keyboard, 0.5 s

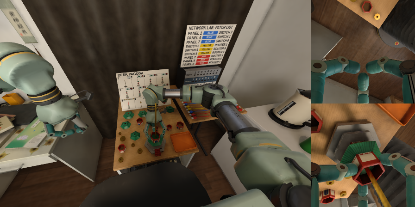R -3 524 334, 7 91 -41, 18 -41 -89, 48, tips 0 -18 133, 33 19 147, -34 19 147. L -287 326 221, 0 100 0, 96 0 -27, 11, tips 0 14 132, 12 -7 132, -12 -7 132. Base. Camera 613, 0 66 75, 100 0 0

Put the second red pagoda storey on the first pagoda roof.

R> z3 index -2 -1 0 middle 2 -1 0 L> x1
